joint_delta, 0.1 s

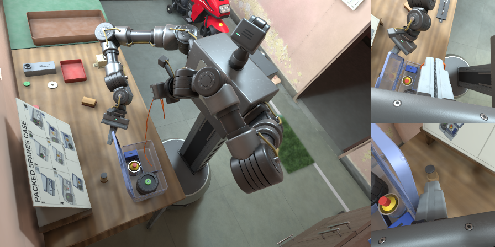R joints 66 46 -96 122 -13 -38 -98, 525 -105 163, 58 57 -57, 70 -71 0, 0. L joints 121 20 -75 113 -60 33 -71, 376 -37 523, -9 -56 -82, -99 16 0, 2. Torso joints 782. Base. Camera 761 367 1169, -49 -32 -81, -78 57 26

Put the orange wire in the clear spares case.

L485499493516502481499498 B500500500
